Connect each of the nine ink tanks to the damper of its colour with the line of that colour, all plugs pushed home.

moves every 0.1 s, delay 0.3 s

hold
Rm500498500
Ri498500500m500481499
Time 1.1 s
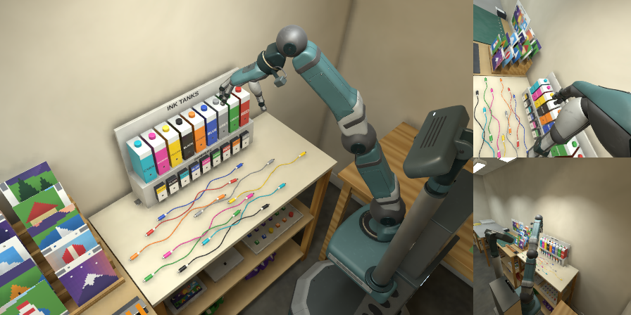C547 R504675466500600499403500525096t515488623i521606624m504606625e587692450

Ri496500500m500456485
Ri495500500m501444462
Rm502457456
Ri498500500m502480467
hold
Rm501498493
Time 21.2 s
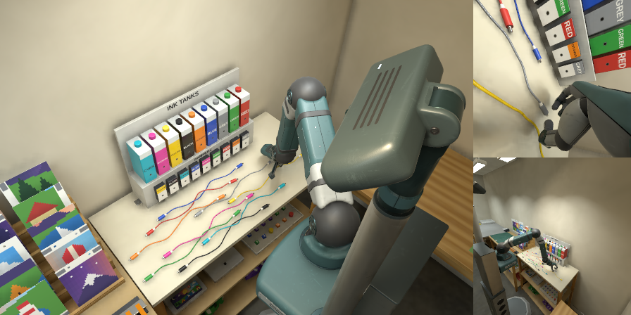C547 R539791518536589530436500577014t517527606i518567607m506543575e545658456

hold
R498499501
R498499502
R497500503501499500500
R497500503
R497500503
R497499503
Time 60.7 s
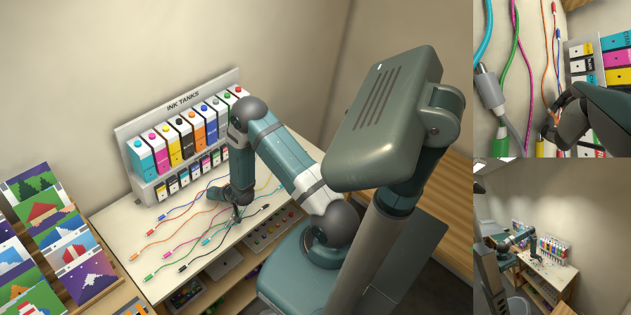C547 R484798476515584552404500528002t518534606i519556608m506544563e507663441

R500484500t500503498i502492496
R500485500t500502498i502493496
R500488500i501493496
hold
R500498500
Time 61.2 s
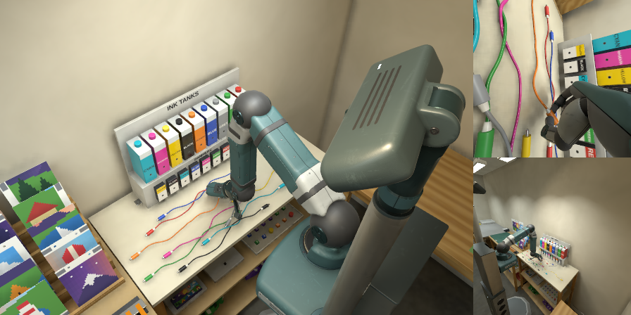C547 R485791476515584552404501528002t518533607i519555608m506545563e509657439

hold
hold
R507496503500502501500t500504497i502492495
R514491507500505501500t500508495i502488492
R517487508499506501500t501509495i503487492
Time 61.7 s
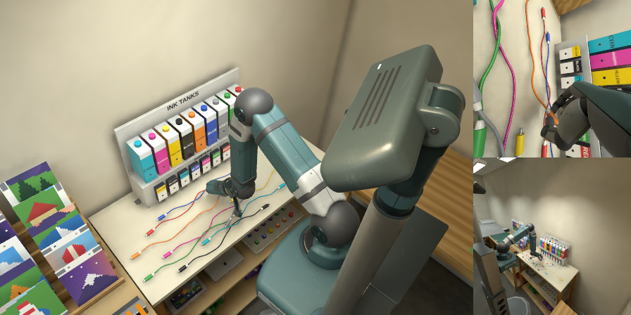C547 R485788476515584552404501528003t518533607i519555608m506545563e509654438

R516484508498507501500t501511494i502485491
R517481507497508502500
R517478508497509503500
R518475508496510504500
R517473508496511504500
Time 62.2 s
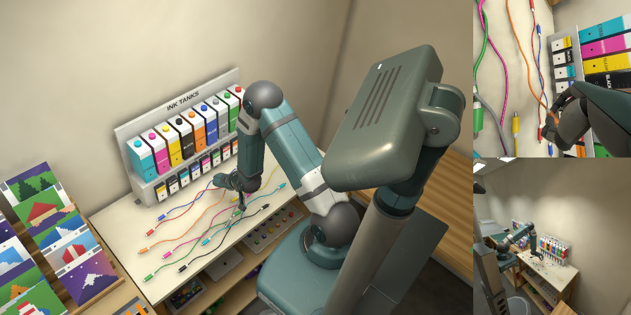C547 R491783478518585549407499536002t518534606i519555608m506545563e515649438

R516471508495511505500
R516470508495512506500
R515470507494513506500
R514469507494513506500
R512469505494512506500
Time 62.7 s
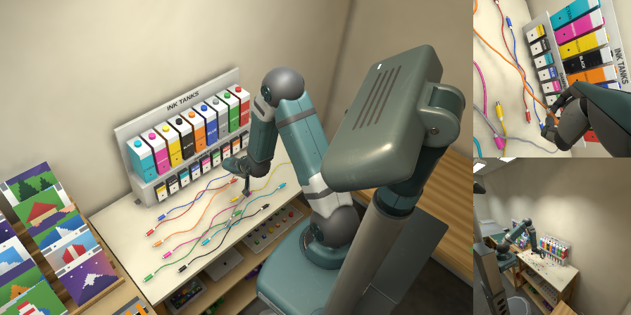C547 R501768482519591537417495555002t518534606i519555608m506545563e525635433

R510469504494512507500
R507468504495512507500
R505467503494511507500
R503467501494511507500
R502467501494511507500
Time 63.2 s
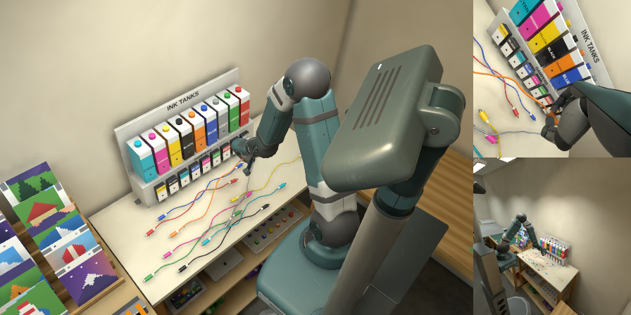C547 R507751484514596523433492574002t518534606i519555608m506545563e536622422

R501468501494511507500
R501468501494511507500
R501467501495511507500
R500467500496509506500
R494471496497504503500
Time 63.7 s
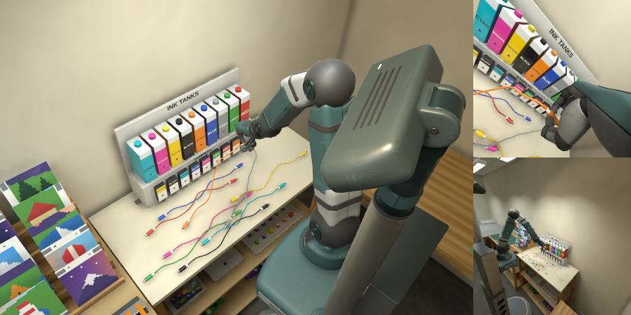C547 R507733484504599510451493587002t518534606i519555608m506545563e544614407

R488476493498499501500
R483483490500496500500
R479487488500494500500
R478491487500494500500
R477493487500494500500
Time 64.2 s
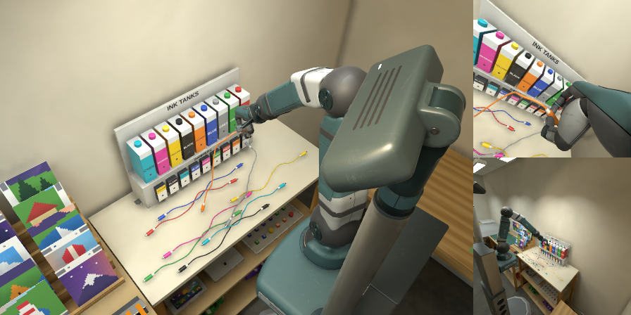C547 R504717482497600504459495591002t518534606i519555608m506545563e549609395

R478495487500495501500
R481494487499495500500t501512493i504484489
R492487485496497498500t501513493i504483488
R502480482494499497500t501516491i504480486
R508476480493500496500t502517490i505479485
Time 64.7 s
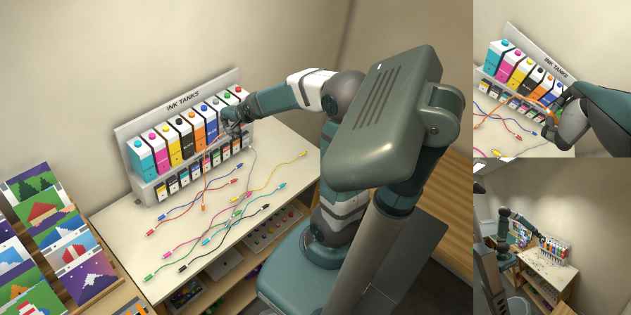C547 R493713475497600504449495586002t518534606i519555608m506545563e549609391

R509475480492500495500t502518489i505479484
R509479479491500495500t503521487i506477481
R510486477490500494500t503523485i506475479
R511494477490499494500t503524484i506474477
R511502477491499494500
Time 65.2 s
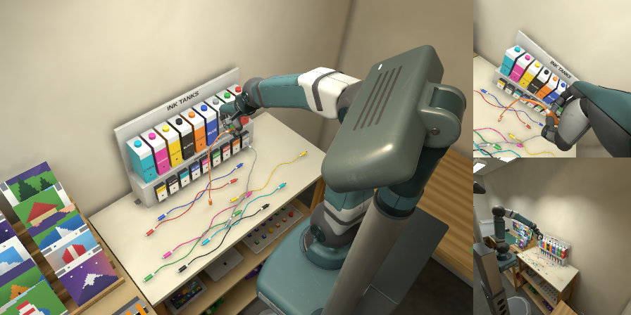C547 R495702465503600492447509585002t518534606i519554608m506545563e554608382

R510510479491500494500
R509514480492500495500t503520487i506476480m500500499
R509516481492499495500t502516491i504479484m500500498
R509515483493499495500t502512493i504482487m500501498
R505509490495500497500t501509495i503485489m500500499
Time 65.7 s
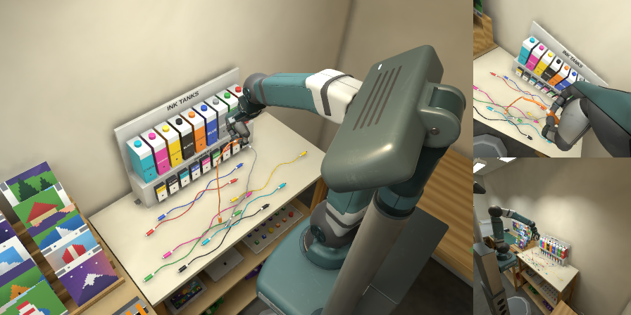C547 R502702452514596475449528581001t517534606i519555608m506545563e558607377

R501503496
hold
Rm500500501
hold
hold
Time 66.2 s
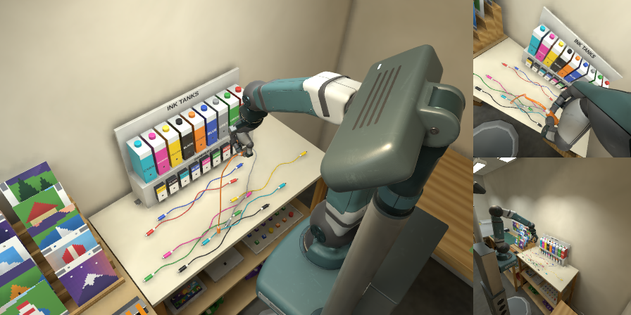C547 R505707446519593467450538578002t518534607i519555608m506546561e557607377

hold
hold
hold
hold
hold
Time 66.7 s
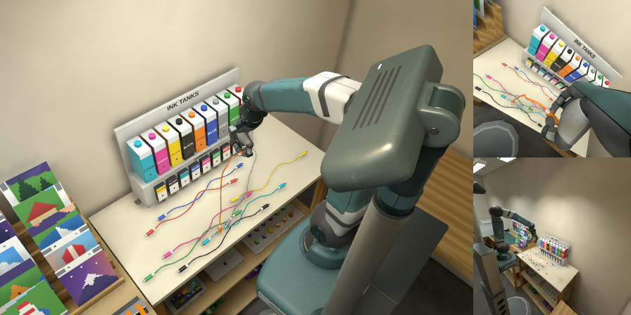C547 R505707446519593467450538578002t518533607i519555608m506546562e557607377

hold
hold
R500503501
R500505502
R500506503
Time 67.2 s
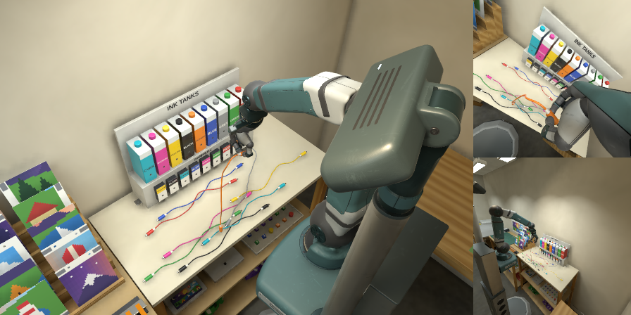C547 R505707446519593467450538578002t518533607i519555608m506546562e557607377

R500506503
R500507502
R500506502
R500506502500501500500
R500506502
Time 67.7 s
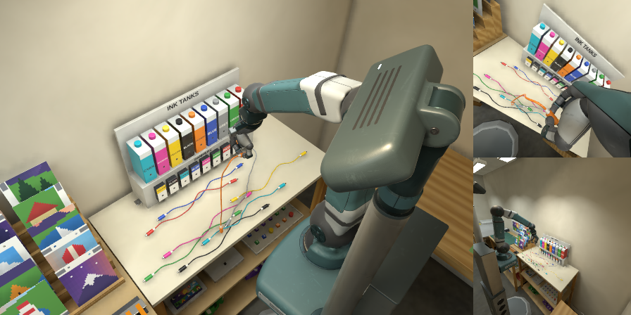C547 R505710447519593467450538578002t518533607i519555608m506546562e556607379

R500506502
R501506503
R508507505500503500500
R516509507500506500500
R525512511501509500500
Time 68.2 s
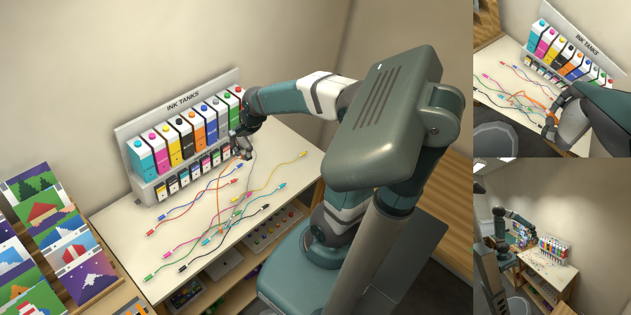C547 R504713448519593467451538579002t518533607i519555608m506546562e554608382

R531516514501511500500
R535522518500512500500t501512494i503483488m500499501
R538526522500513500500t502514492i504481485
R538529524500513500500t502517490i504479483
R538531525500511499500t502520488i505478481
